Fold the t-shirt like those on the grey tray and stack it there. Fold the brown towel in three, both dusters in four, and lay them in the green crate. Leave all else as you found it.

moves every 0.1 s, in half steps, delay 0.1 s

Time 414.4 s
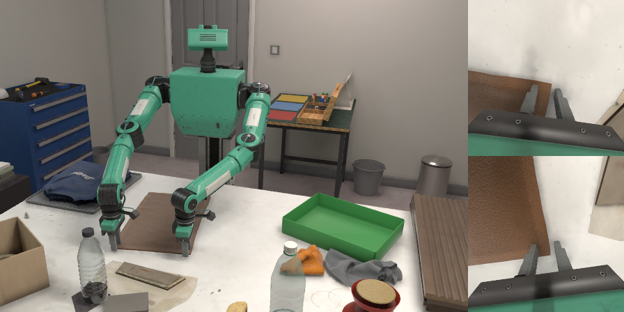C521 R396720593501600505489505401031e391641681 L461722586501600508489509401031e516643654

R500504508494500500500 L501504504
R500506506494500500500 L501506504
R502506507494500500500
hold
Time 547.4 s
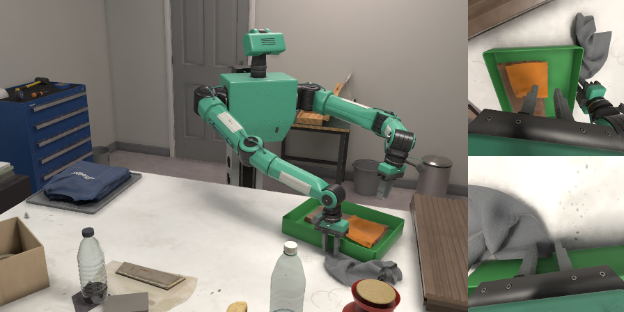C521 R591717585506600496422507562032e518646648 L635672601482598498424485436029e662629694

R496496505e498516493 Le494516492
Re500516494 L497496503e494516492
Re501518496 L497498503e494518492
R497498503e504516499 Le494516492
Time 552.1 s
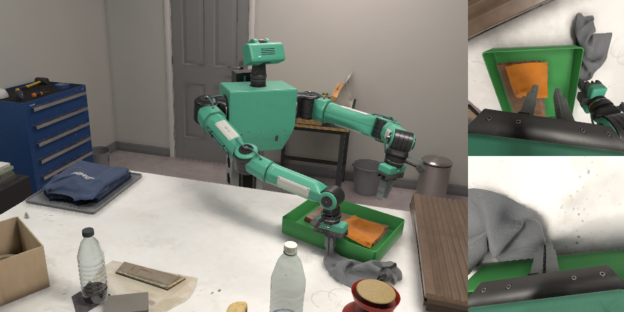C521 R588716584506600496419507559002e508651642 L635672601482598498424485436029e662634693

R448468491499470502500
R447474490498470501500
R446480492498470501500
R445484496499470502500
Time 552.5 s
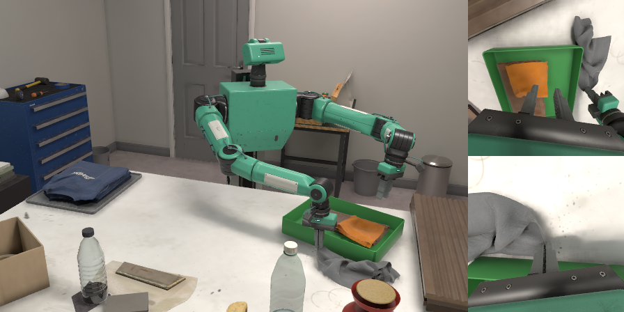C521 R577709582506600495408507540002e494650637 L635672601482598498424485436029e662634693

R449486502501470502500
R449488503501470502500
R450490506501470502500
R450492506501470502500
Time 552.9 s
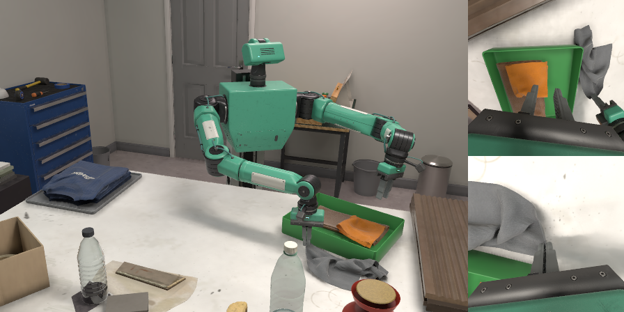C521 R566707581504600497402505517002e483649634 L635672601482598498424485436029e662634693

R452492507499470502500
R453494509499472502500
R459496511501476502500
R470498510502482501500
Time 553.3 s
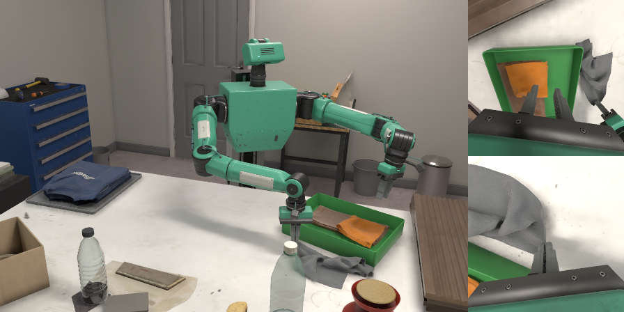C521 R556705583503600497400503495002e473649633 L635672601482598498424485436029e662634693

R479498506500488500500
R488498505500494500500
hold
hold
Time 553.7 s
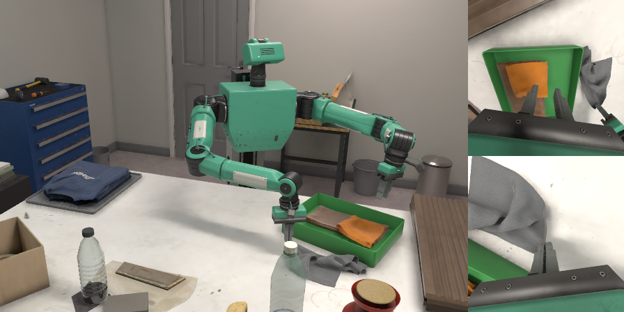C521 R552705584503600498401503487002e470649633 L635672601482598498424485436029e662634693

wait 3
R499498502
hold
R499498502
hold
hold
R492498506500498500500 L489498501498502499500
R485498508500496500500 L481498501499506498500
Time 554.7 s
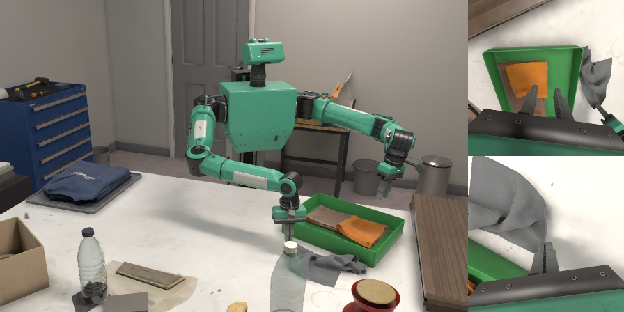C521 R552705584503600498401503487002e469649633 L635672601482598497424485437029e662634693

R476498511499494502500 L470498497499508498500
R468496516501494502500 L459500496497510497500
R463496520502492501500 L451502496497512495500
R458498523500490500500 L443504493495514494500
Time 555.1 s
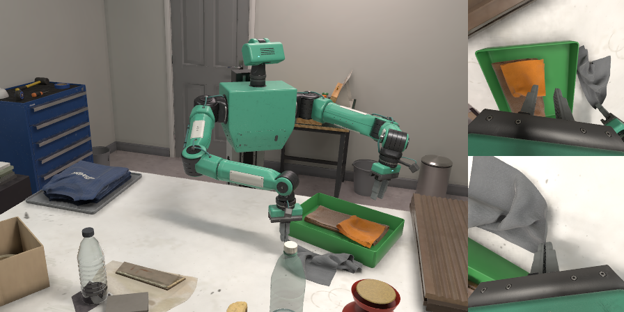C521 R547705586502600499401502483002e462649633 L628672600484599497420486442029e660634691

R453498524500490500500 L436504491495516494500
R453496525502490501500 L433506493495518494500
R454496528502490501500 L431508492495518494500
R453498530501488502500 L433510494495516494500
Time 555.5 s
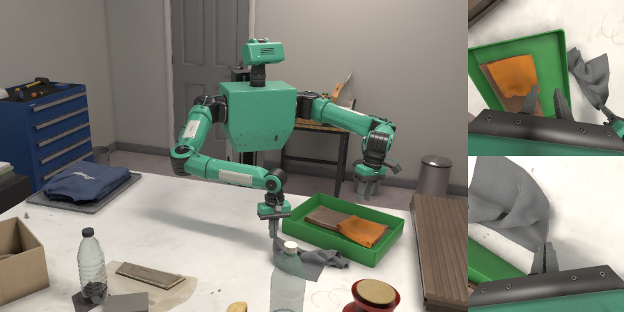C521 R537705591502600499403502475002e451649635 L614674598488599495412487453029e654635686

R452498529501488502500 L431510494495516494500
R453496530502490501500 L429512493495518494500
R453498530502490501500 L426512495495518496500
R453498532501488502500 L426514495495520496500
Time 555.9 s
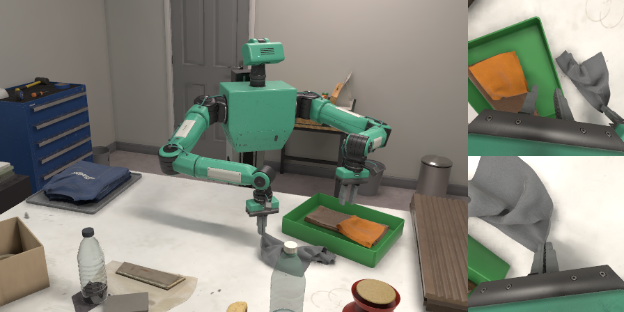C521 R525705598501600500406501466002e440649638 L596677596492599493406490468029e647636680

R455498532501488502500 L428514495495522494500
R455498530500488500500 L426516495497524497500
R455498532500488500500 L425518494497526497500
R456498535500488500500 L425522494497526497500
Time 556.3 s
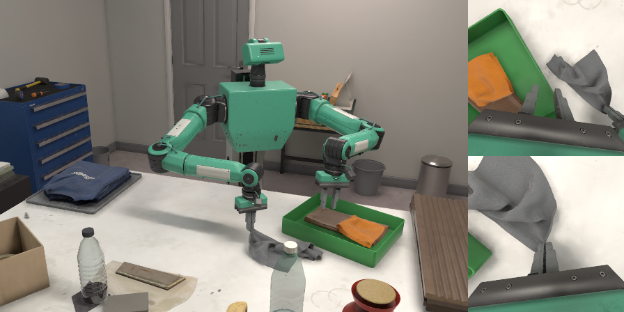C521 R516705604500600500409500459002e429649642 L582681595493599492402492483029e638637675

R458498535502488501500 L424524496497526497500
R460498536502488501500 L424526496497526497500
R459498538500488500500 L422526495497526497500
R459498540500488500500 L422528495499526498500
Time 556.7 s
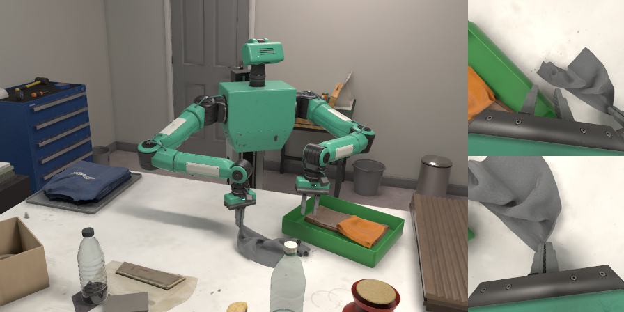C521 R507705612500600500413500450002e418648647 L565687593494599491400495504029e625639669

R461498540500488500500 L422528495497526497500
R463500539500488500500 L424530496497526497500
R468500538502488501500 L430530498497522497500
R471498535502490501500 L435528499497520497500
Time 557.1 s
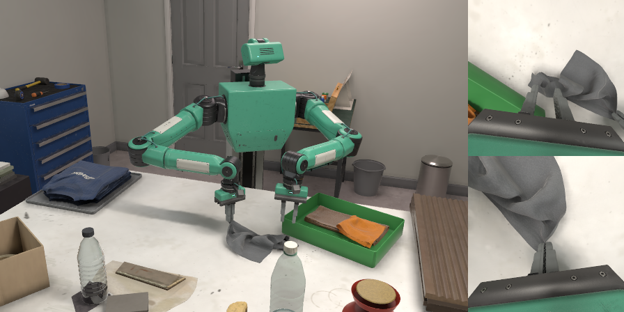C521 R498705620500600500418500442002e409647653 L547694592495599491403497523029e612641665

R474498530500492500500 L444524500499518498500
R479498527500494500500 L452520500498516499500
R484498520500494500500 L465514500498512499500
R490498514 L477510501498508499500
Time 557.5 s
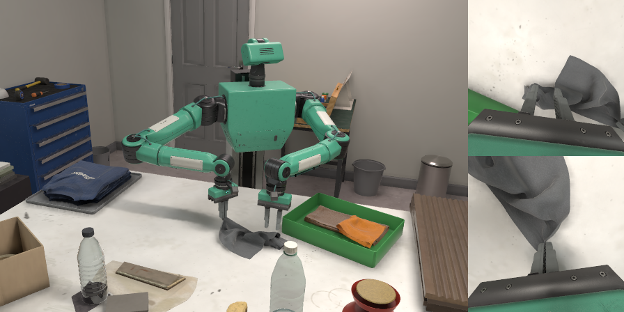C521 R492705626501600500422501438002e404646657 L535699591496599491407499536029e601642664

R495498509 L489504501
hold
hold
hold
hold
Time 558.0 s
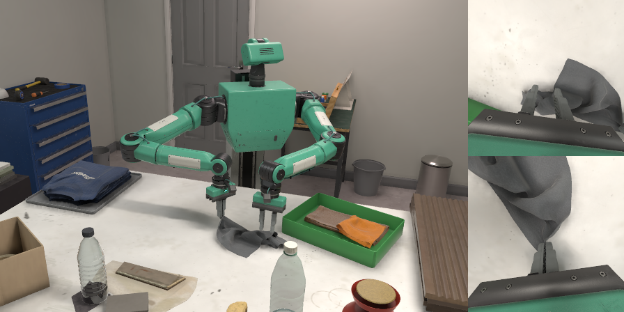C521 R491705627501600500422501437002e403646658 L533700591496599490408500538029e600642664

R501498502
R503498503 L505498504
L507498504
hold
hold
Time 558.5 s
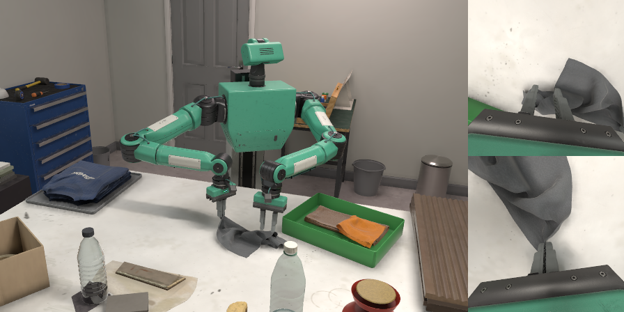C521 R492705627500600500422501437002e403646658 L534700591496599490408500538029e601643664

hold
L488502498
L472506496499500502503
L458514494498500506500
L455520491496500505500
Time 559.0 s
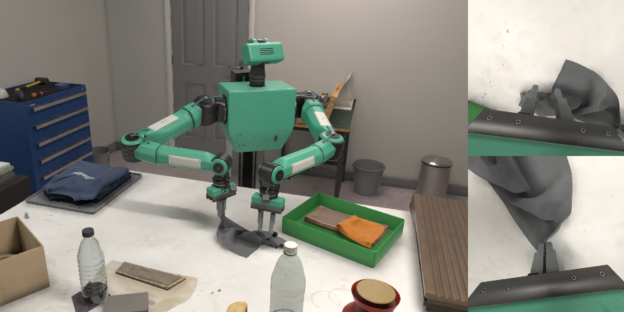C521 R492705627501600500422501437002e403646658 L528702590494599490408498538032e595643664

L459524490496498505500
L463526491496498505500
L469530491496500507500
L478534491496500507500
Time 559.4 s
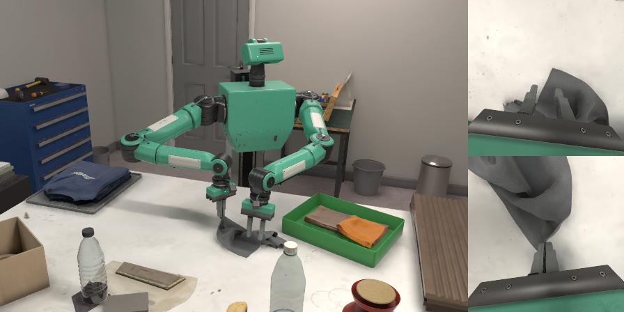C521 R492705627501600500422501437002e403646658 L520708587491599488407496538032e586647664

L487536494
L491536495
L495532496499500502500
L498522499
